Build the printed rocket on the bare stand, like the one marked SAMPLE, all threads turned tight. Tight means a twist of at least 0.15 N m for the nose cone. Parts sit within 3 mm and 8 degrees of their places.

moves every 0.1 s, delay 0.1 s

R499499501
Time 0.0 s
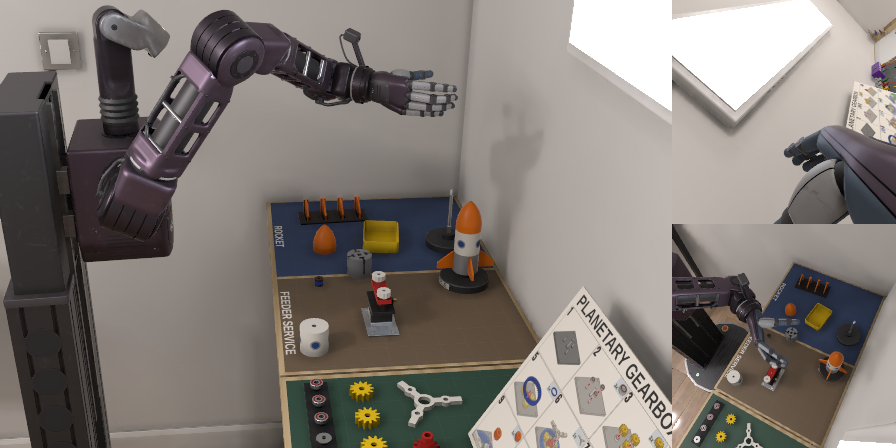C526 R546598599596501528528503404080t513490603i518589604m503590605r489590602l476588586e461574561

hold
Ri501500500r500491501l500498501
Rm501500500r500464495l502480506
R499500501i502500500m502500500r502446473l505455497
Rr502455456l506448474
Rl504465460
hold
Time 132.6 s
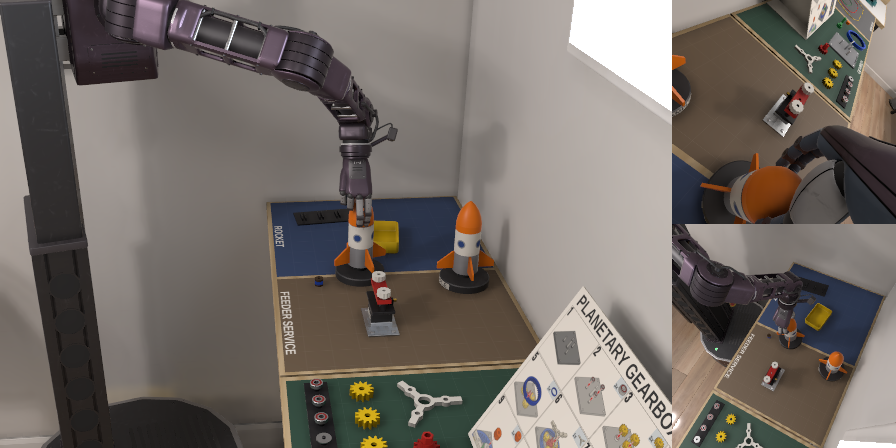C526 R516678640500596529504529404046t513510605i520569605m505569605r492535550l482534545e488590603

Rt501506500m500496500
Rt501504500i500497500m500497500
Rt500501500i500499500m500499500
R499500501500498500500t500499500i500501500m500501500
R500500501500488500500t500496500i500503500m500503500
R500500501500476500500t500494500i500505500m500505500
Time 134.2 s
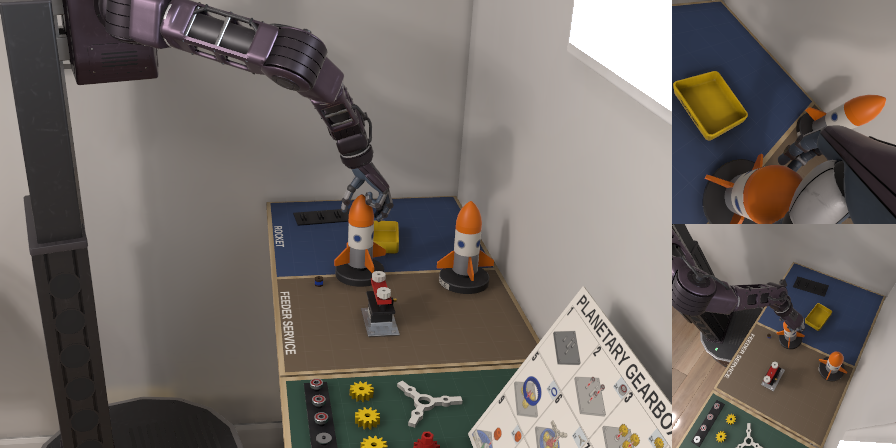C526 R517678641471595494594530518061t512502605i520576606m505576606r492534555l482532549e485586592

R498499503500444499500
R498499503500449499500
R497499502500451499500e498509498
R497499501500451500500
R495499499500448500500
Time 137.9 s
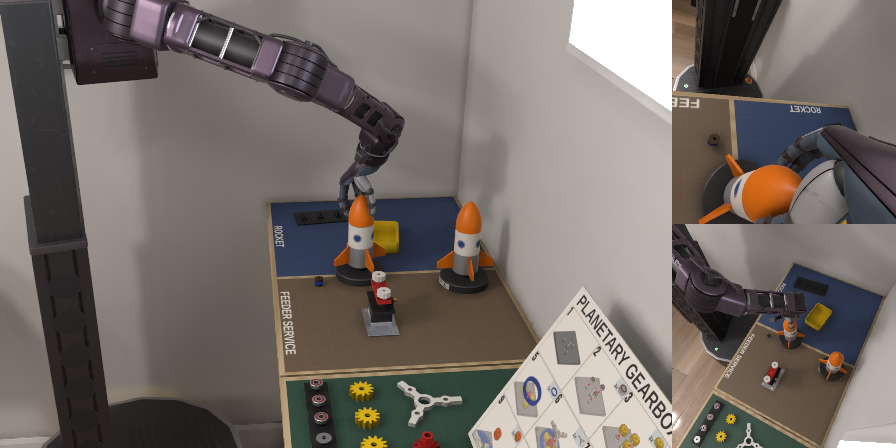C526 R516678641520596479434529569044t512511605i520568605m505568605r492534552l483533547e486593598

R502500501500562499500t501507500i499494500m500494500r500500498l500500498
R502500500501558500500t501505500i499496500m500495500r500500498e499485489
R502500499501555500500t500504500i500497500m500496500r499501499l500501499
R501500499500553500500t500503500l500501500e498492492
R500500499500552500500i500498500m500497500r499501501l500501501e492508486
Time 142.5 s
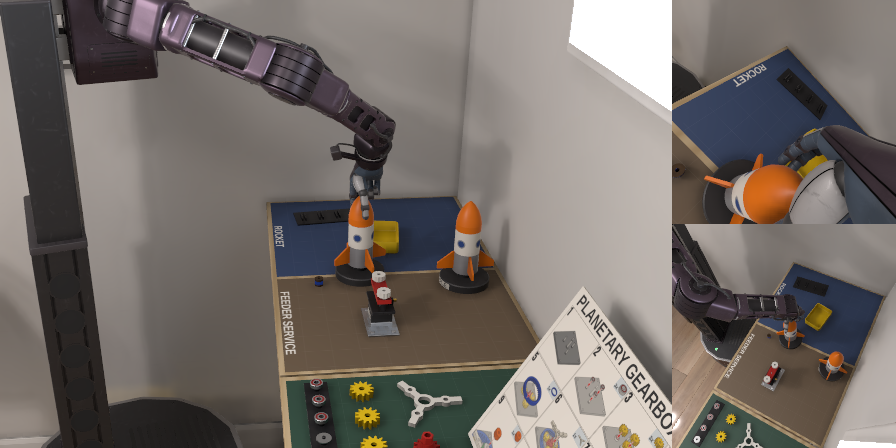C526 R516678641505596471483529594061t512502605i520576606m505576606r492534555l482533550e484593592

R496499499500437499500e506504520
R497499498500436500500e508499523
R498499498499437500500
R498500498499438500500e506497520
R499499498500438499500
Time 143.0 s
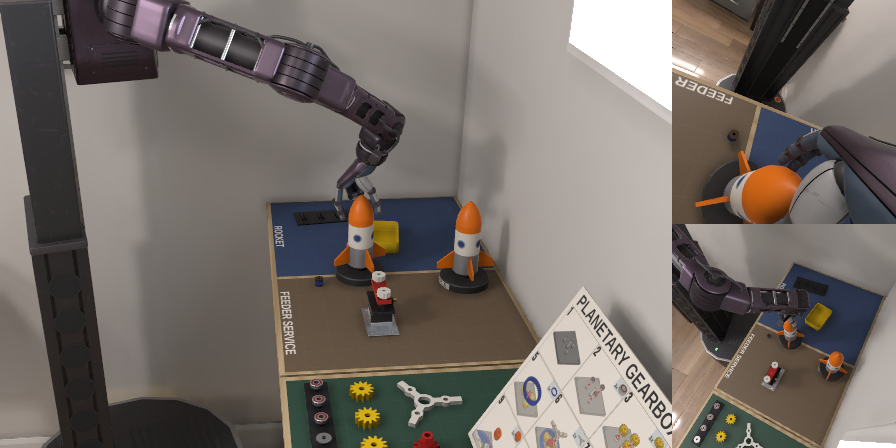C526 R516678641528596493407529524061t512502605i520576606m505576606r492534555l482533550e486595601

R500499498500437499500e506490515
R500499497500444500500
R500499498499456500500e505490510
R499500499499472500500
hold
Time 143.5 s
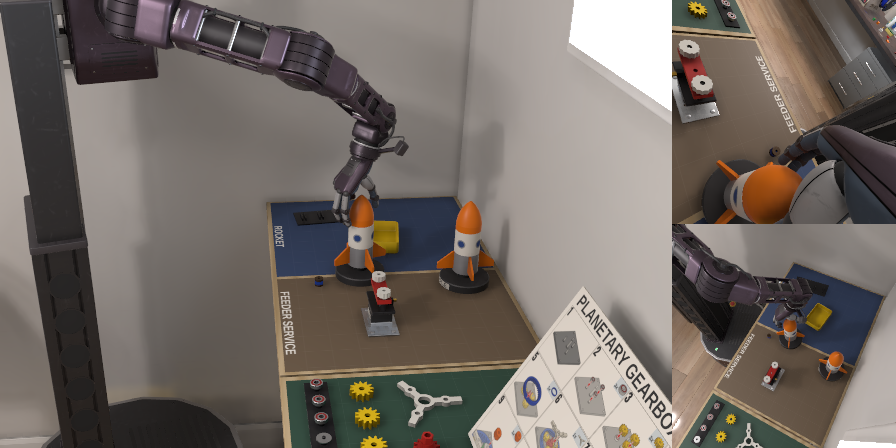C526 R516678640524596517423529443061t512502605i520576606m505576606r492534555l482533550e488591607

hold
hold
Rt501504500i500498500m500495500
hold
R499500500501500500500t500504500i500498500
R499500500501501500500t500504500i500497500m500495500
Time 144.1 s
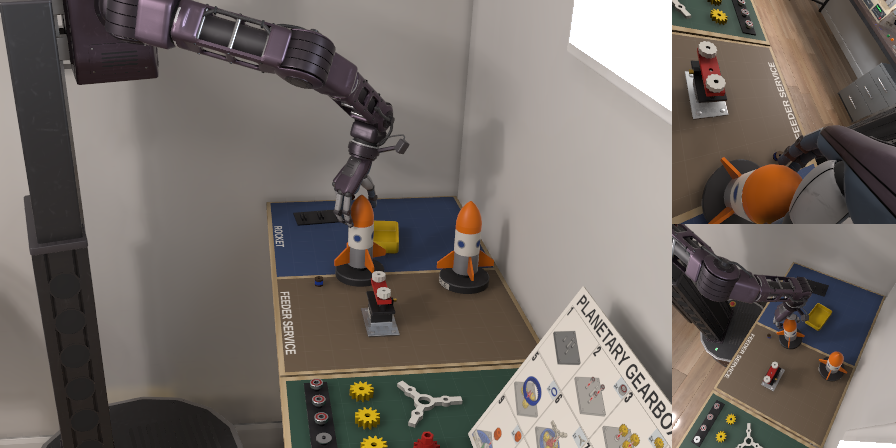C526 R516678640523596518427529439056t513505605i520575606m505573606r492534555l482533550e489590608

R499499501500510500500t500504500m500494500
R498499502499522500500t500504500
R498499503500538500500t500504500i500497499m500500499
R498500504500549500500t500504500
R499500503500556500500t500499500i500496500e498503492
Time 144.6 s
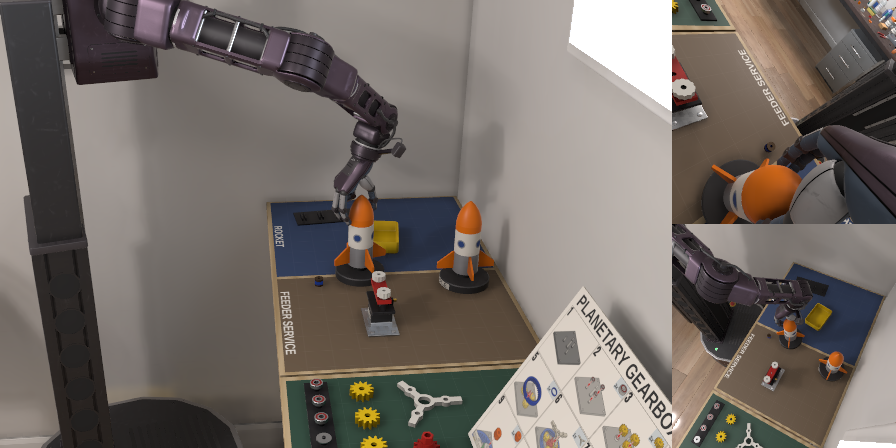C526 R516678641528596510410529467048t512510605i519571605m505570606r492534555l482533550e488592607

R499500503500557500500t501503499i500498500m500497499
R500500503500557500500t502515498i500492500m500491499r500500498l500500499
R500500503501557500500t502527494i499487498m500486497l500500498
R501500503500558500500t502530493i499485498m500485497r500500497e495497481
R501500502500557499500t502530492i498484498m499484496l501500498
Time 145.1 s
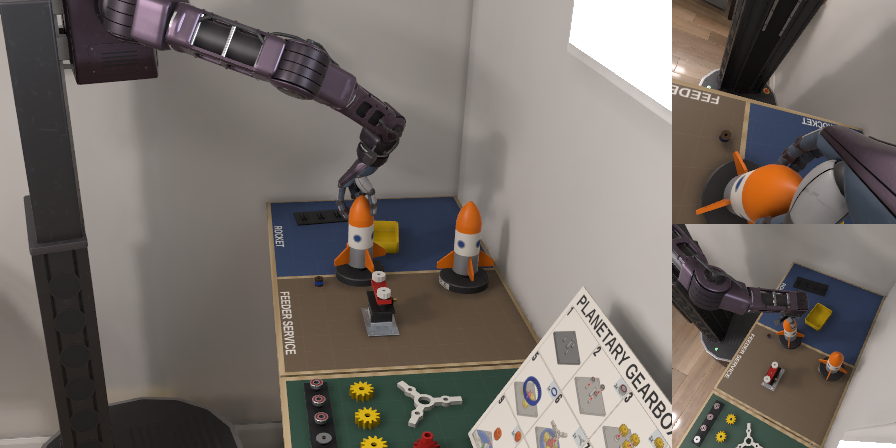C526 R516679641524596484421529554044t513512604i520569605m505569605r492534554l482533549e487593601

R501500502500557500500t503530492r500500498l501500498
R501500502500557500500r500500498e497490484
R502500501500558500500m500484496r500500498l500500498
R502501501500557500500
R502501500500553500500r500500498l500500498e503482499
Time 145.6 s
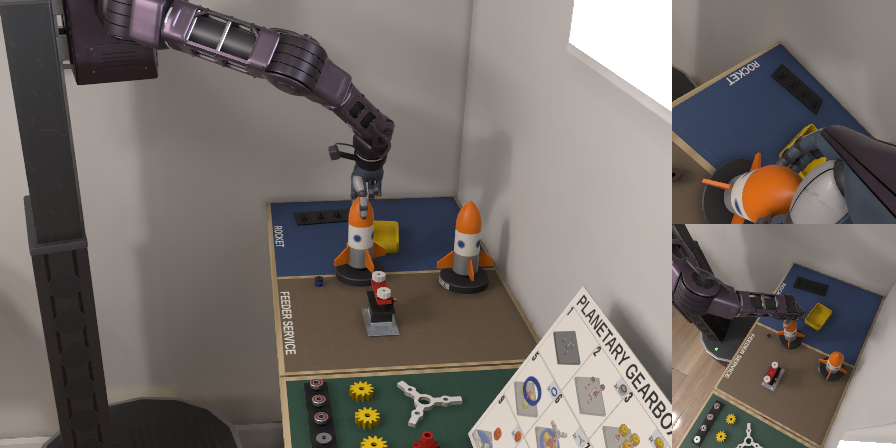C526 R516679641501596471498529596043t513512604i520568605m505568605r492534551l483533546e485589594

R501501500500549500500e503486501
R500501500500548500500e498498494
R500501499500550500500r499501498l500501499e492512486
R500501498500553500500
R500501498499555500500
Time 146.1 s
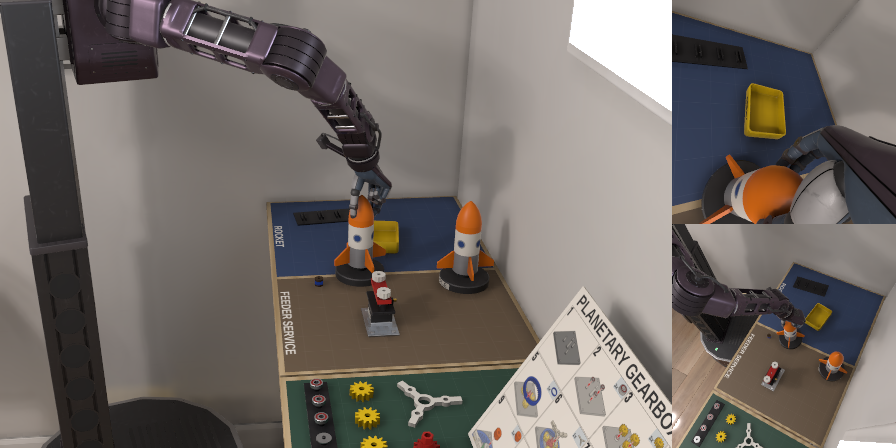C526 R517679641479596480569529567043t511512604i520568605m505568605r492534548l482534544e485586591

R500501498499553500500
R499501498500545500500r500501499l500501499
R499501499500532500500
R499501500500517500500
R499501500
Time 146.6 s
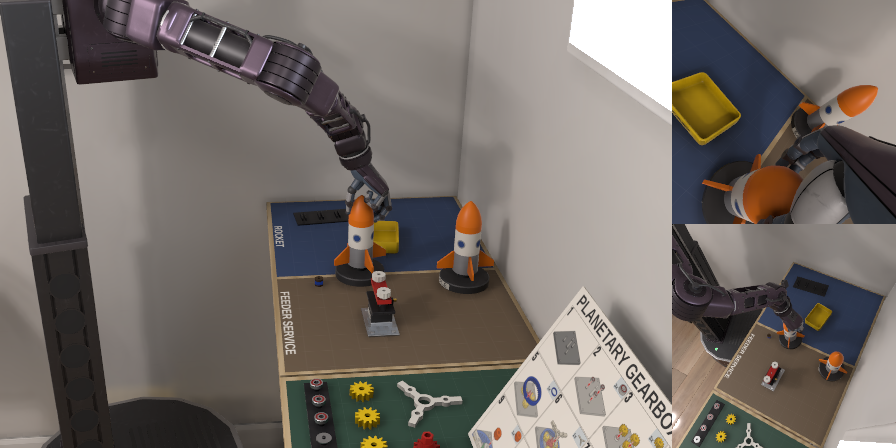C526 R517679641472596499596528506043t511512604i520568605m505568605r491535547l482535543e482592589

hold
hold
R499501500499507501500
R499501499499514501500e502501504
R498501499499522501500t506531492r500501500
R498501499499529501500
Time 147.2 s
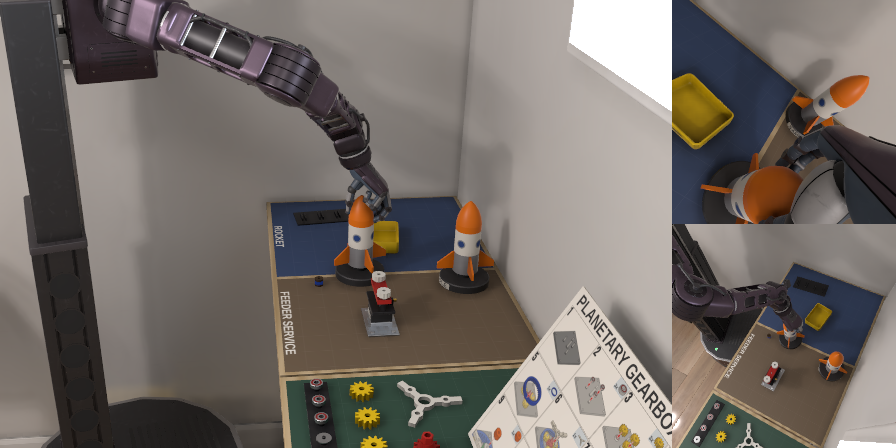C526 R517679641472596501596528499043t510512604i520568605m505568605r491535547l482535543e483592589

R498501499499533501500
R498501498499534501500
R497501498500534501500t509531492e502505509
R497501498500533501500
R497501499499528501500
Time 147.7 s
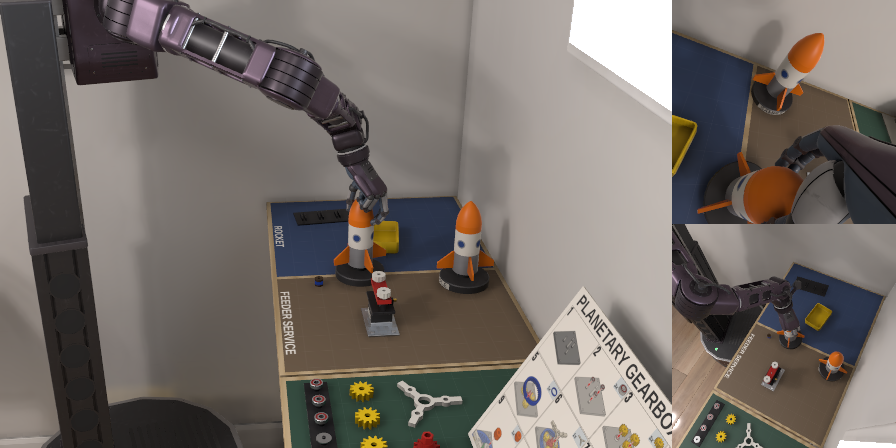C526 R517679641475596514585529456043t508512604i520567605m506569605r492536547l482535543e483595592

R497501499499521501500t511531492
R497501500499513501500t513531492m498483496
Rt515531491
hold
Rt517531491
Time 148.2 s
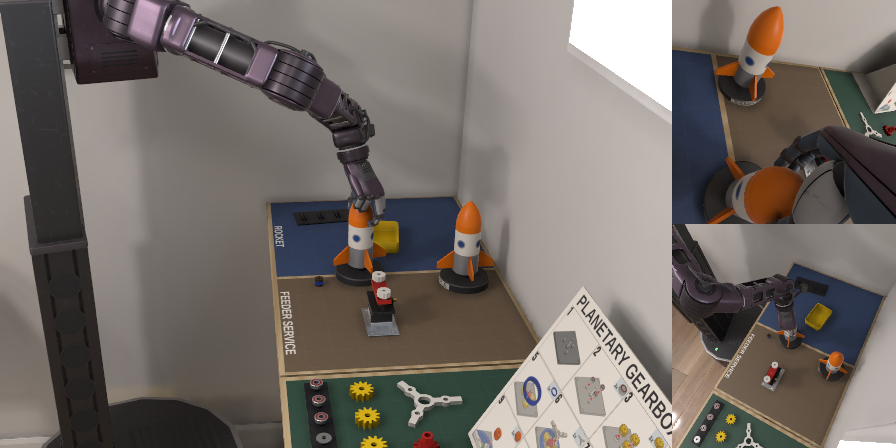C526 R517679641481596522565529430043t506512604i522567606m506569605r492536547l482535543e484596595

hold
Rt509516498i498492499m499491499
Rt499500500i500499500m500499500
R498501500t499498500i500502500m500502500
Rt500496500i500504500m500504500
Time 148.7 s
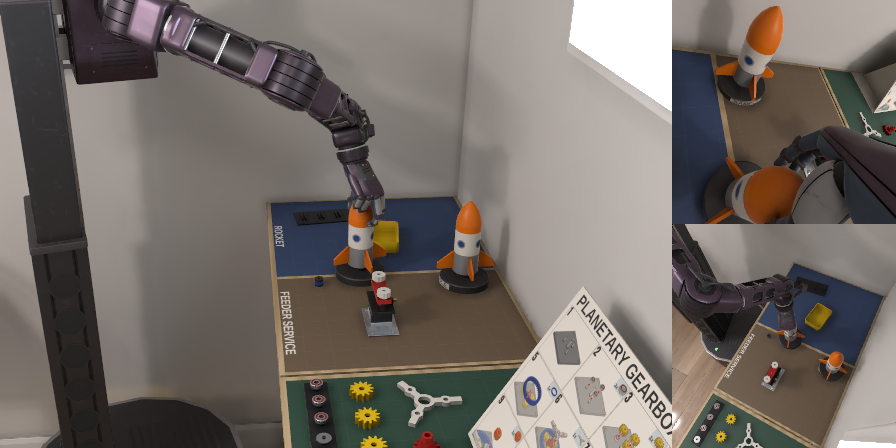C526 R517679640481596522565529430044t506512604i522567606m505569605r492536547l482535543e484596595

Rt503489500i499510500m500510500r500500501l500500501
Rt505484500i499516499m500516500r500497503l501498502
R499495501t505489500i498512499m500509500r500498505l500498504
R499487501t504495500i498504500m500502500r500499503l500499503e504486499
R499477501t503501500r500500502l500500502e506476498
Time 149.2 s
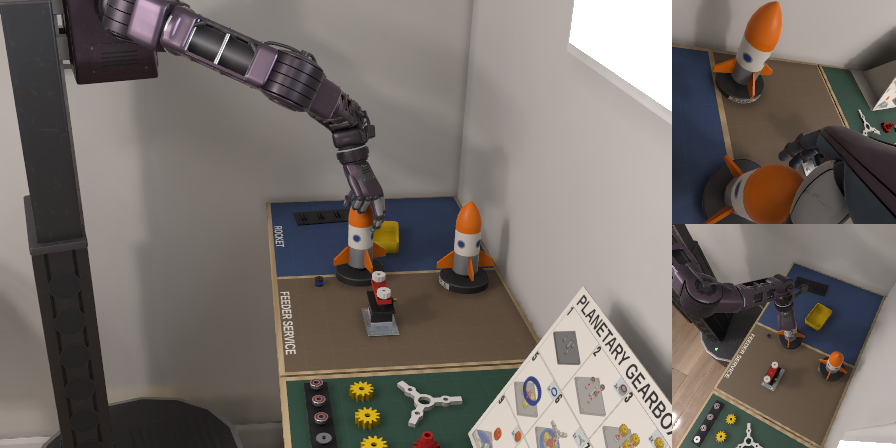C526 R517679640480596522564529429074t510497604i521583605m505584605r492534550l482533545e484596595

R500470500r500500502l500501503e507469498
R506467501501500497500e506467498
R516468503503500492500i500499500l500500501e504472498
R526471505504501488500r500500502l500500501
R535475506505501484500
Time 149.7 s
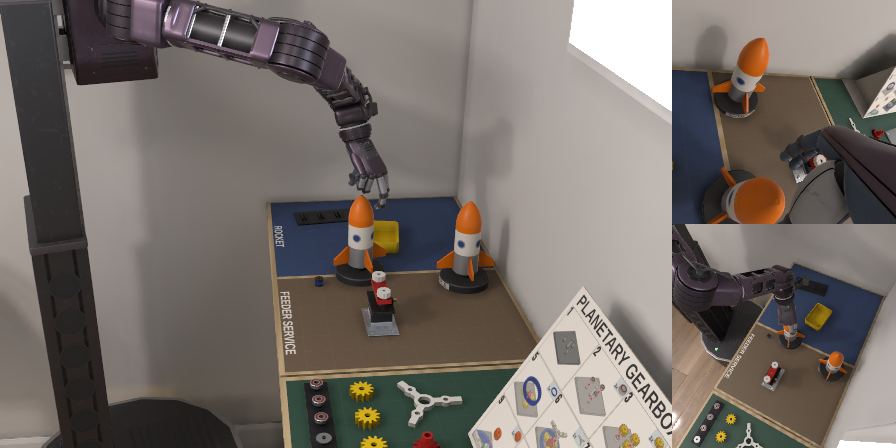C526 R518667641483596523565528429071t512498604i520581606m505581605r492534553l481534549e486583594

R538479506506501483500r500500502
R537481506506501483500l501499501
R531484505505502486500r500500501
R522488504503501489500
R512493503502501493500
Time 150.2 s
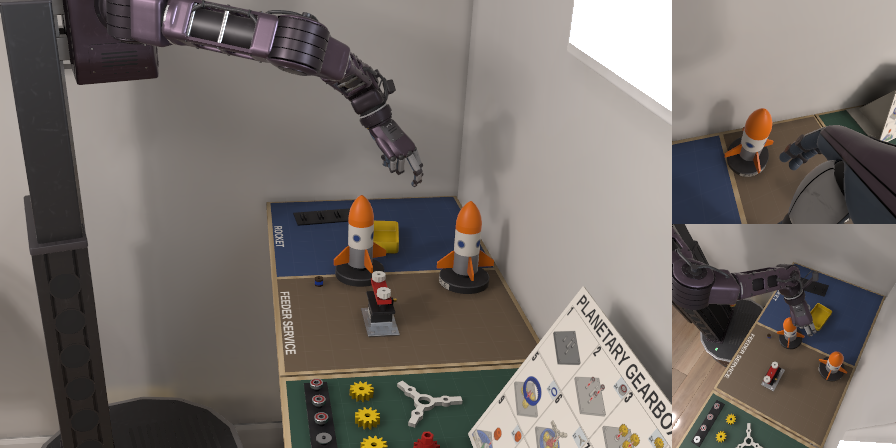C526 R537656644509594532570517430070t512498604i520581606m505581605r492534555l482533550e486581593

R505497502
R500499501
hold
hold
hold
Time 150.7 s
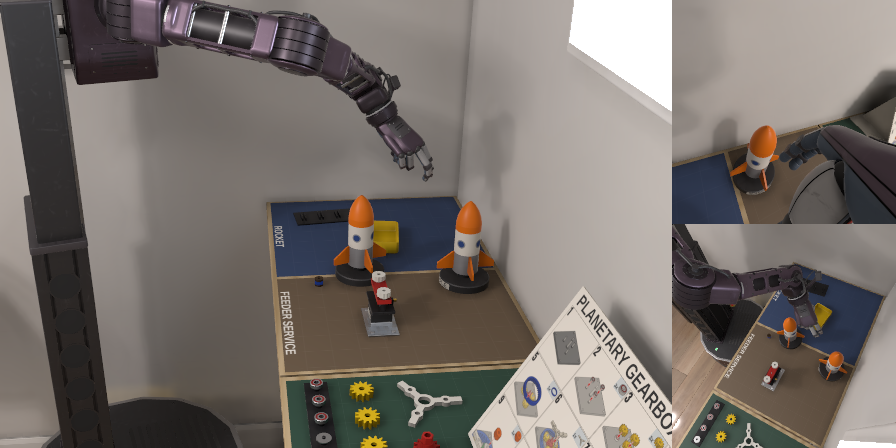C526 R541654644515593534570514430070t512498604i520581606m505581605r492534555l482533550e486581594

hold
hold
hold
hold
hold
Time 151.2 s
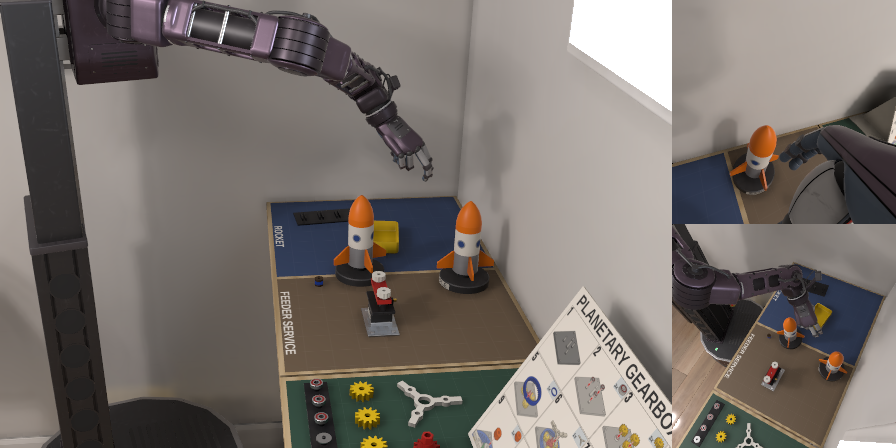C526 R541654644515593534570514430070t512498604i520581606m505581605r492534555l482533550e486581594

done
